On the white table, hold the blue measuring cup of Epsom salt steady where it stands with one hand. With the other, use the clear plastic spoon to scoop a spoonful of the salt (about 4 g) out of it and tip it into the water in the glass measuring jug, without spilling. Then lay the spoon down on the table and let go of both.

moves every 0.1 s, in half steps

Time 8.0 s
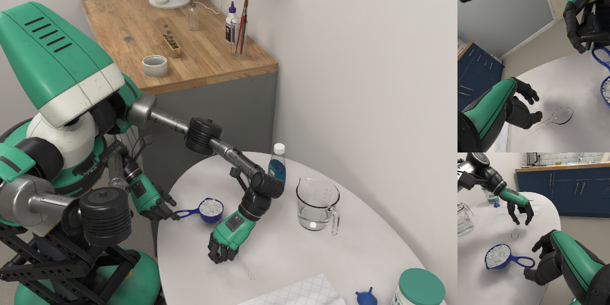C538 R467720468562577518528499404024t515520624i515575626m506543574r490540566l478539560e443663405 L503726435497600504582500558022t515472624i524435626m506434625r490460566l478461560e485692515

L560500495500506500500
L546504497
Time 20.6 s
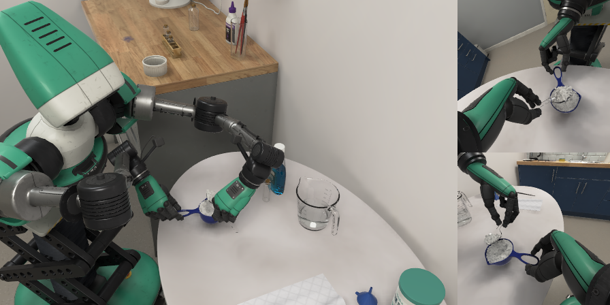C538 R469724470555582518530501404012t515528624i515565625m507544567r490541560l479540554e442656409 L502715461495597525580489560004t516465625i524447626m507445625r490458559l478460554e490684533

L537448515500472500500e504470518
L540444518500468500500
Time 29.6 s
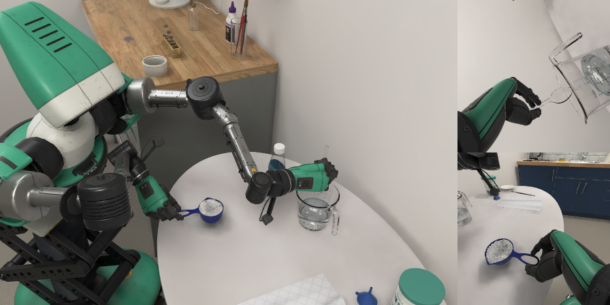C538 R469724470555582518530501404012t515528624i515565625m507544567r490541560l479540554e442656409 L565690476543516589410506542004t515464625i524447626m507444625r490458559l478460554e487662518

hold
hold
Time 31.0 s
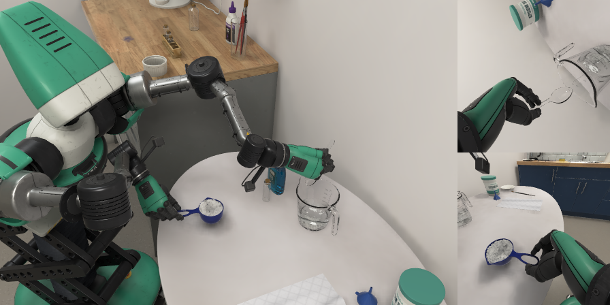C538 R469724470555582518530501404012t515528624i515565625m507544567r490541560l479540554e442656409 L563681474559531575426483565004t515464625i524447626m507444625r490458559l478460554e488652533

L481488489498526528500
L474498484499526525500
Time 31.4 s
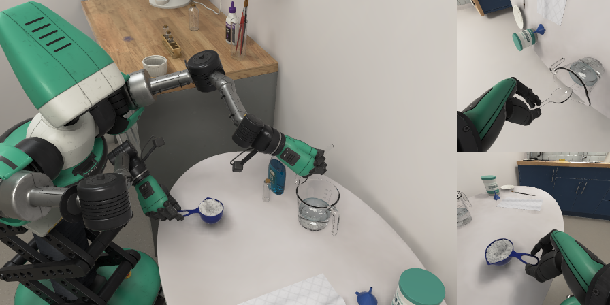C538 R469724470555582518530501404012t515528624i515565625m507544567r490541560l479540554e442656409 L558681471565543563444472578004t515464625i524447626m507444625r490458559l478460554e487651539

L467512478498526528500
L469514478498526528500
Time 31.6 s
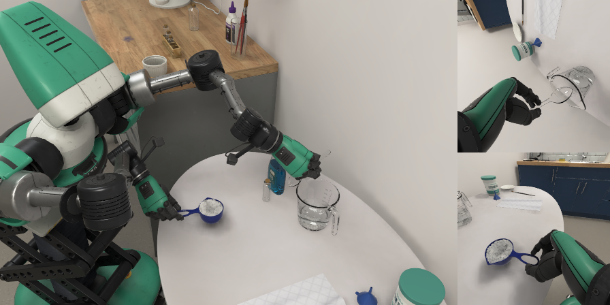C538 R469724470555582518530501404012t515528624i515565625m507544567r490541560l479540554e442656409 L554682468566550556455467583004t515464625i524447626m507444625r490458559l478460554e487652541

L470514479499526525500
L470512479499524525500
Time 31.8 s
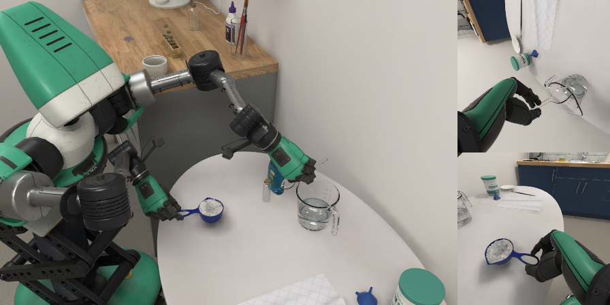C538 R469724470555582518530501404012t515528624i515565625m507544567r490541560l479540554e442656409 L551684466566557550466464587004t515464625i524447626m507444625r490458559l478460554e487653542

L468512480498524528500e500500504
L469514478498526528500
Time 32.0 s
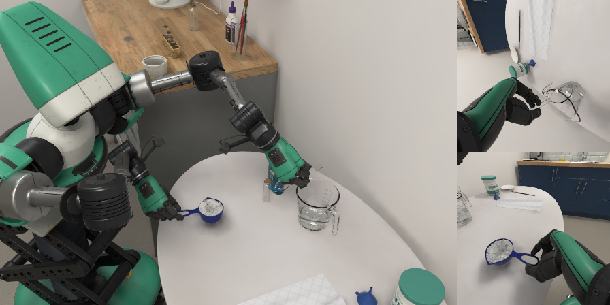C538 R469724470555582518530501404012t515528624i515565625m507544567r490541560l479540554e442656409 L548686463564563544478461589004t515464625i524447626m507444625r490458559l478460554e487653542

L470514479500526527500
L470512479500526527500
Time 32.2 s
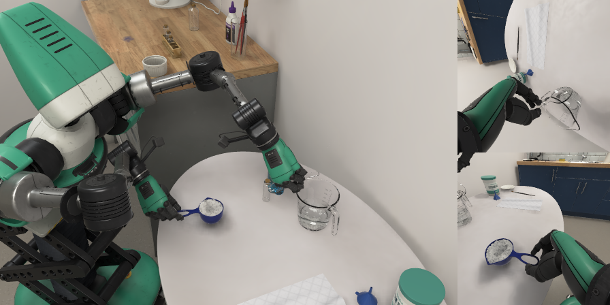C538 R469724470555582518530501404012t515528624i515565625m507544567r490541560l479540554e443656408 L545687461562568539487460591004t515464625i524447626m507444625r490458559l478460554e488653542

L470514479498526528500
L471514478497526526500
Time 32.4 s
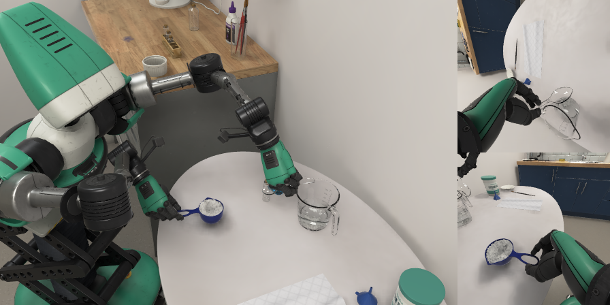C538 R469724470555582518530501404012t515528624i515565625m507544567r490541560l479540554e443656409 L541689458558575531503460592004t515464625i524447626m507444625r490458559l478460554e488655542

L471516477497526526500
L469522478500526527500
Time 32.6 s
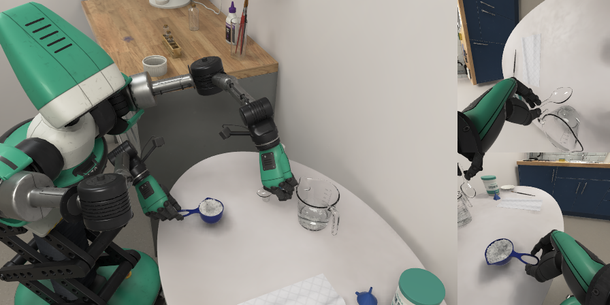C538 R469724470555582518530501404012t515528624i515565625m507544567r490541560l479540554e443656409 L538691456553581525515462591004t515464625i524447626m507444625r490458559l478460554e489657541

L469528478500526527500
L468536476500526527500
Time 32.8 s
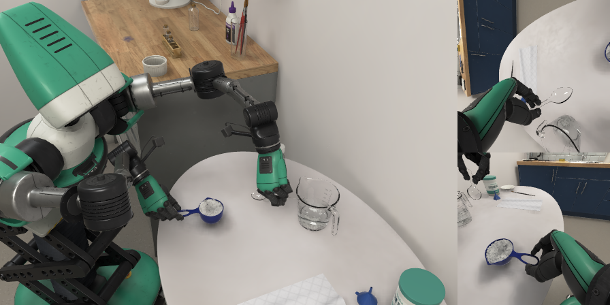C538 R469724470555582518530501404012t515528624i515565625m507544567r490541560l479540554e443656409 L535694453548586520527464589004t515464625i524447626m507444625r490458559l478460554e489659538

L468542476500524527500
L466546472498526528500
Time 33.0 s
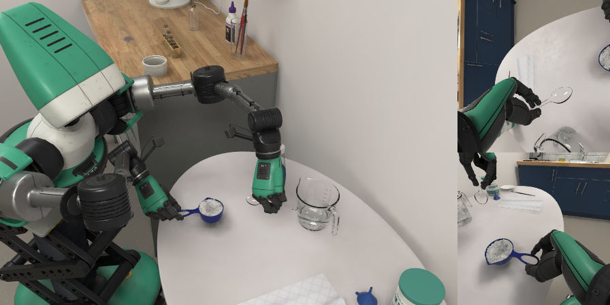C538 R469724470555582518530501404012t515528624i515565625m507544567r490541560l479540554e443656409 L531698450541590516539467586004t515464625i524447626m507444625r490458559l478460554e490662536

L466546472497526526500e503526470
L467548474499526525500e501526466
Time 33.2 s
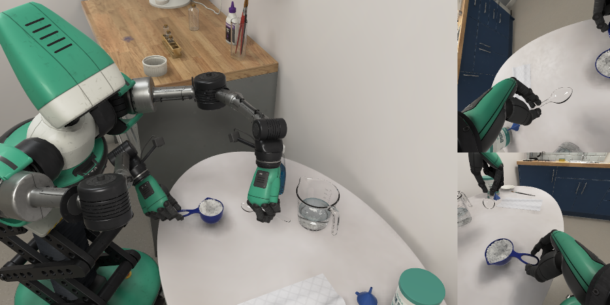C538 R469724470555582518530501404012t515528624i515565625m507544567r490541560l479540554e442656409 L527703447533594512550472582004t515464625i524447626m507444625r490458559l478460554e490665533

L467548474499526525500e499528462
L464550473500526527500
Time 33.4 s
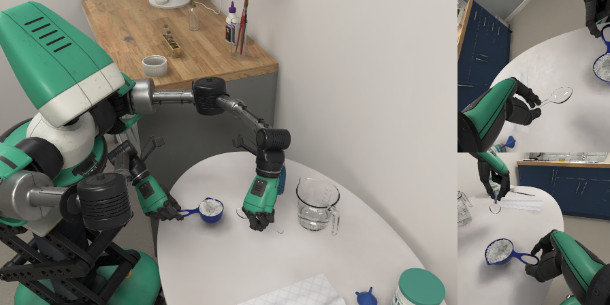C538 R469724470555582518530501404012t515528624i515565625m507544567r490541560l479540554e442656409 L523708444525596509560477577004t515464625i524447626m507444625r490458559l478460554e490668529

L466548472500524527500
L467548474500524527500
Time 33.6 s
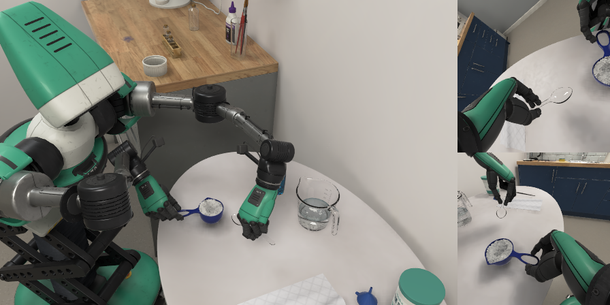C538 R469724470555582518530501404012t515528624i515565625m507544567r490541560l479540554e442656409 L520714441517598507568484571004t515464625i524447626m507444625r490458559l478460554e490671524

L467548474499526525500
L470550475498524523500
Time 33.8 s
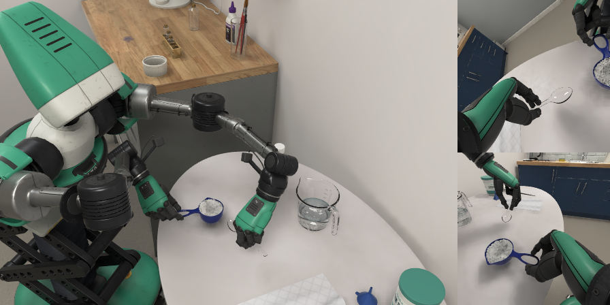C538 R469724470555582518530501404012t515528624i515565625m507544567r490541560l479540554e442656409 L516719439508600505576491564004t515464625i524447626m507444625r490458559l478460554e488675518

L474550479499520521500
L482546487500514513500
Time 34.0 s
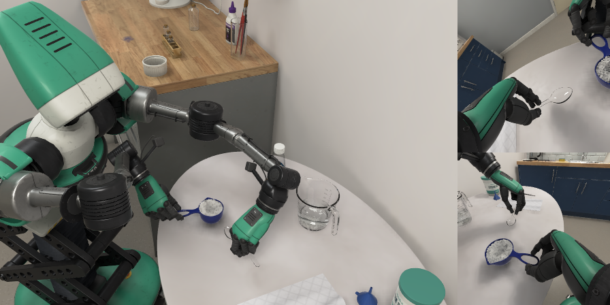C538 R469724470555582518530501404012t515528624i515565625m507544567r490541560l479540554e442656409 L513724436500600504581497559004t515464625i524447626m507444625r490458559l478460554e486678512

L489542492501508506500
L494536496
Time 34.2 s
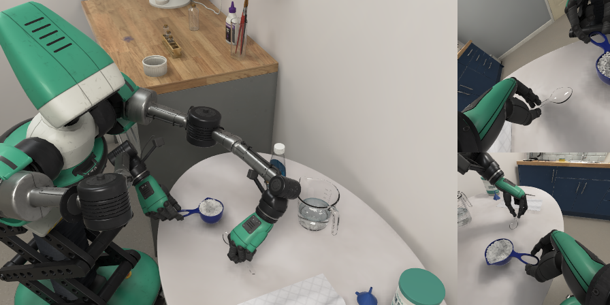C538 R469724470555582518530501404012t515528624i515565625m507544567r490541560l479540554e442656409 L512728435497600504583500556004t515464625i524447626m507444625r490458559l478460554e485680509

L497528499
L500518500500500500500
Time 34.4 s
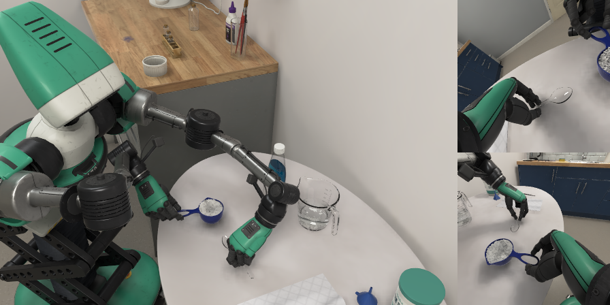C538 R469724470555582518530501404012t515528624i515565625m507544567r490541560l479540554e442656409 L511732435497600505583500556004t515464625i524447626m507444625r490458559l478460554e485682508

L501510502
L500504500
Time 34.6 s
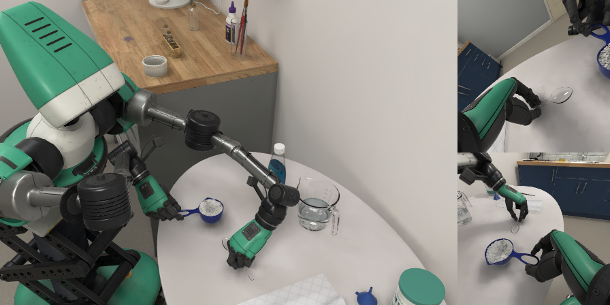C538 R469724470555582518530501404012t515528624i515565625m507544567r490541560l479540554e442656409 L511733435497600505583500555004t515464625i524447626m507444625r490458559l478460554e485682508

hold
hold
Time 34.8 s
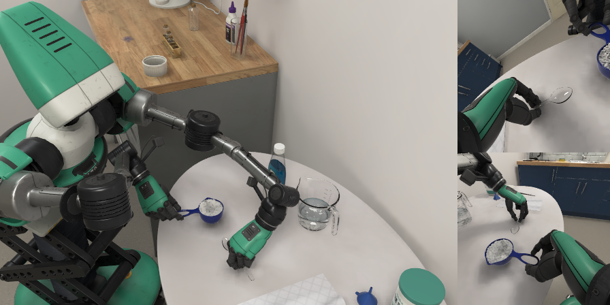C538 R469724470555582518530501404012t515528624i515565625m507544567r490541560l479540554e442656409 L511733435497600504583500556004t515464625i524447626m507444625r490458559l478460554e484682508

hold
hold
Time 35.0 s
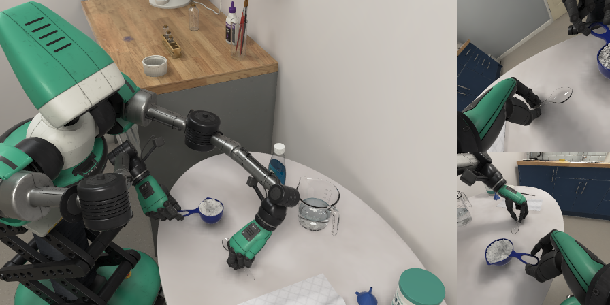C538 R469724470555582518530501404012t515528624i515565625m507544567r490541560l479540554e442656409 L511733435497600504583500556004t515464625i524447626m507444625r490458559l478460554e484682508

hold
hold
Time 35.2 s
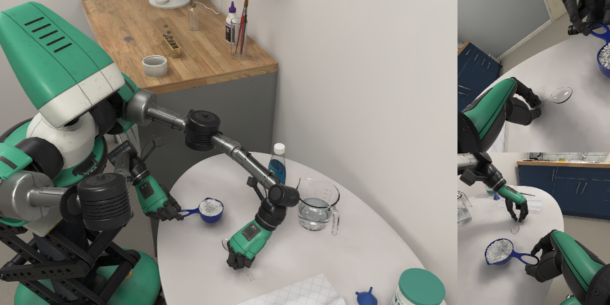C538 R469724470555582518530501404012t515528624i515565625m507544567r490541560l479540554e442656409 L511733435497600504583500556004t515464625i524447626m507444625r490458559l478460554e485682508

hold
hold
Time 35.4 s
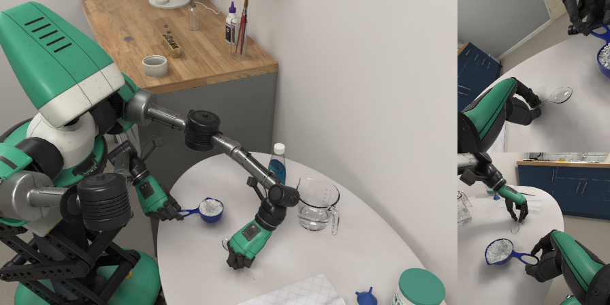C538 R469724470555582518530501404012t515528624i515565625m507544567r490541560l479540554e442656409 L511733435497600504583500556004t515464625i524447626m507444625r490458559l478460554e485682508

hold
hold
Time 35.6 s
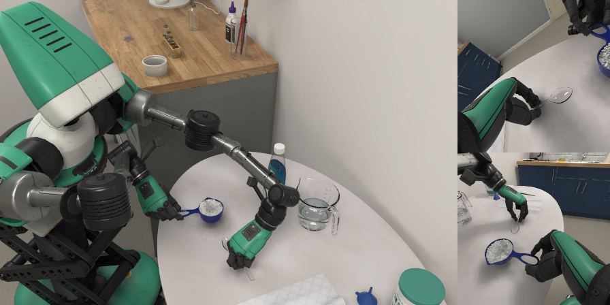C538 R469724470555582518530501404012t515528624i515565625m507544567r490541560l479540554e442656409 L511733435497600504583500556004t515464625i524447626m507444625r490458559l478460554e485682508

Rt501504499m500500499r500501499 Lt501493498m500503499
Rt500502500i500498500 Lt500497499i499502499m500501499
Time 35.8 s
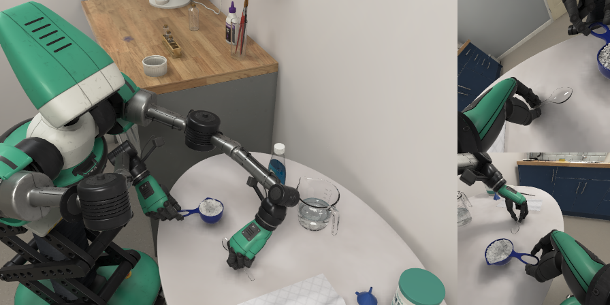C538 R469724470555582518530501404012t515528624i515565625m507544567r490541560l479540554e442656409 L511733435497600504583500556004t515465625i524447626m507444625r490458559l478460554e485682508

Rt500499500i500501500m500500501r500500501 Lt500501500i500499500m500499500
Ri500501500m500500501r500499501 Lt500501500
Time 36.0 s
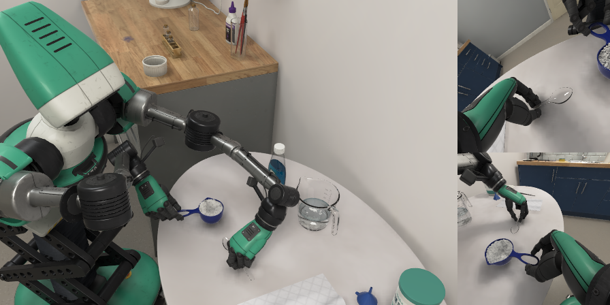C538 R469724470555582518530501404013t515527624i515566625m507544567r490542559l479540554e442656409 L511733435497600504583500556005t515466625i524446626m507444625r490458559l478460554e485682508

Rt500498500i500502500 Lt500501500i500498500m500498500
Rt500498500i500502500 Lt500502500i500498500m500497500
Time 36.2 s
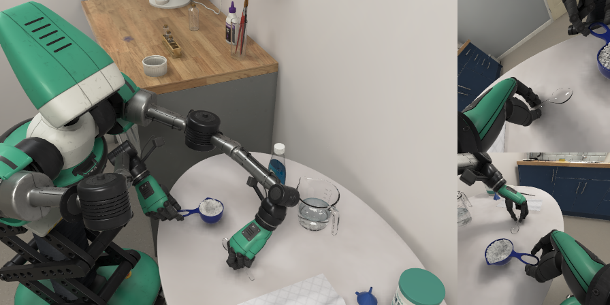C538 R469724470555582518530501404014t515526624i515567625m507544567r490541560l479540554e442656409 L511733435497600504583500556007t515466625i524445626m507443625r490458559l478460554e485682508

Rt500495500i500505500 Lt500504500i500495500m500495500
Rt500494500i500506500m500500502r500500502l500499502 Lt500508500i500487500m500491500r500500502l500501502
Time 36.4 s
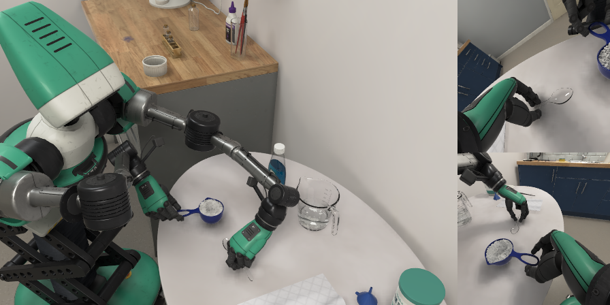C538 R469724470555582518530501404017t515525624i515569625m507544567r490541560l479540554e442656409 L511733435497600504583500556011t515468625i524443626m507440625r490458559l478460554e485682508

Rm500500505r500500504l500499504 Lt500506500i500489499m500493500l501502503
Rt500497500m500500505r500500504 Lt500503500i500493499l501502503
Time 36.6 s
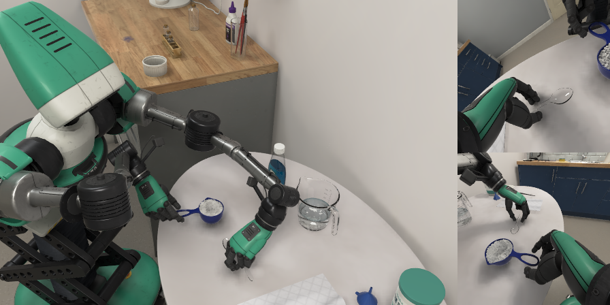C538 R469724470555582518530501404022t515521624i515573625m507544569r490541562l478539556e442656409 L511733435497600504583500556023t515473625i524435626m507434625r490458561l478461555e485682508

Ri500501500m500500504r500499503l500500504 Lr500500502l501501502
Rr500500502l500500502 Lt500499500r500500502l500500502
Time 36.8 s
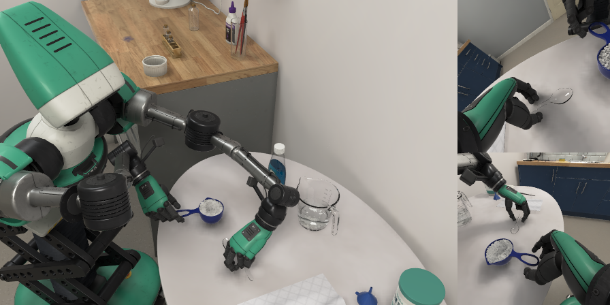C538 R469724470555582518530501404024t515520624i515574625m507544573r490540564l478539558e442656409 L511733435497600504583500556025t515473625i524433625m507433625r490458562l479462557e485682508

Rm500500502 Li500501500r500500502
Rr500500501 Lr500500502
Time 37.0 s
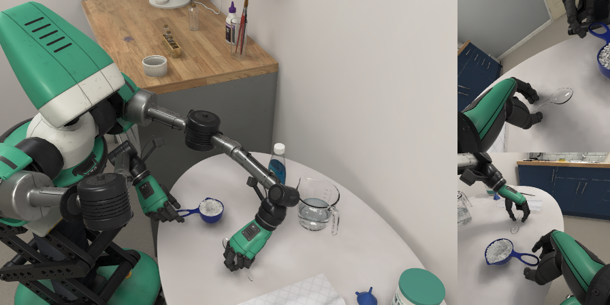C538 R469724470555582518530501404024t515520624i515574625m507543574r490540565l478539559e442656409 L511733435497600504583500556024t515473625i524433625m507433625r490458563l478462558e485682508

Rl501500501 Ll501499501
Lr500500502
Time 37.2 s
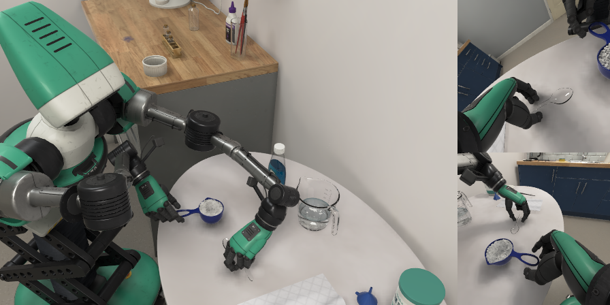C538 R469724470555582518530501404024t515519624i515574625m507543574r490540566l478539559e442656409 L511733435497600504583500556024t515473625i524434625m507433625r490458564l479462558e485682508

Lr500501501l500499501
Lr500501501l500500501
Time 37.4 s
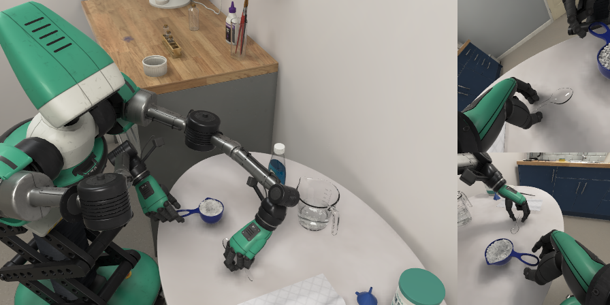C538 R469724470555582518530501404024t515519624i515574625m507544574r490540566l479539560e442656409 L511733435497600504583500556024t515473625i524434625m507433625r490459565l479461559e485682508

R500496500 L500496500
R497490499e496486502 L500490500r500501501
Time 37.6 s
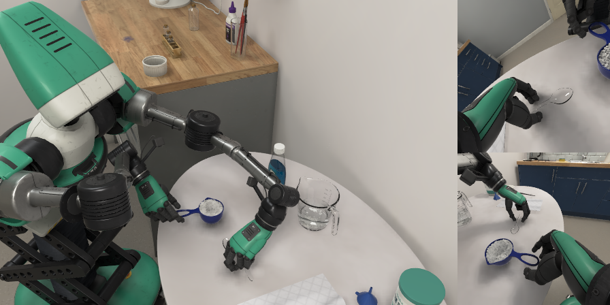C538 R469724470555582518530501404024t515519624i515574625m507544574r490540566l479539560e442656409 L511733435497600505583500556024t515473625i524434625m507433625r490459565l479461560e485682508

R495480498e491464504 L498476501
R493468499e487452504 L496458504
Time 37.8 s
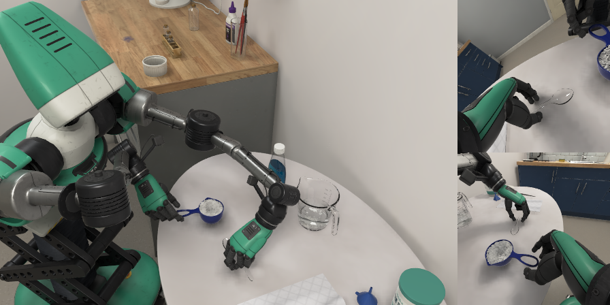C538 R469722469555582518530501404024t515519624i515574625m507544574r490540566l479539560e442653409 L511731435497600505583500556024t515473625i524434625m507433625r490460566l479461560e485681508

R491452496e477438498 L493438508e507488510
R490440489e467436487 L490424516e515468530
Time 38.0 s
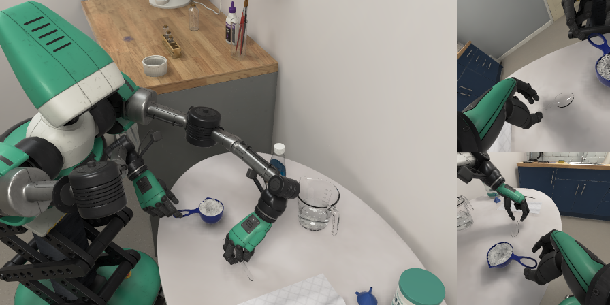C538 R468718469555582518530501405024t515519624i515574625m507544574r490540566l479539560e440647409 L511725436497600505583500555024t515473625i524434625m507433625r490460566l479461560e485680510

R490428480e454426478 L487412518e517454538
R492424475e448436468 L484410521e513456536
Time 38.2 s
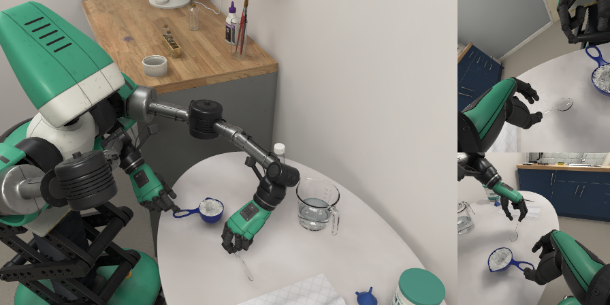C538 R467711467555582518530501404024t515519624i515574625m507544574r490540566l479539560e435639407 L509716438498600505583499556024t515473625i524434625m507433625r490460566l479461560e487675514

R495428476e449448465 L485420519e506468526
R495446480e455456478 L487440515e504476518
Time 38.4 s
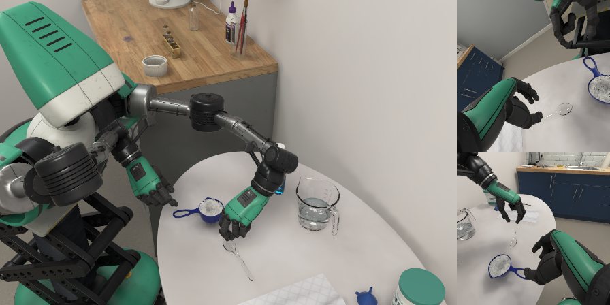C538 R467703464555582518530501404024t515519624i515574625m507544574r490540566l479539560e430634403 L508707440498600504583499556024t515473625i524434625m507433625r490460566l479461560e488671517

R496468488500500500500e466466490 L492466511
Re483480497
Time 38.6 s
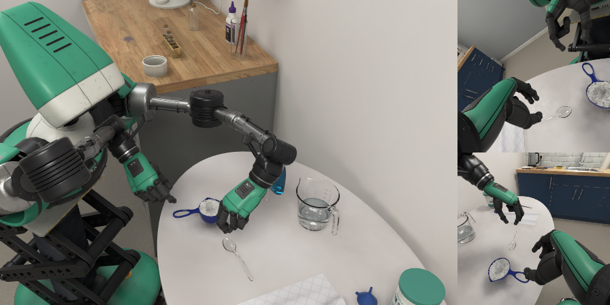C538 R466699463555582518530501405024t515519624i515574625m507544574r490540566l479539560e426630402 L507703441498600505583499556024t515473625i524434625m507433625r490460566l479461560e488670518

L500496500
R500500500
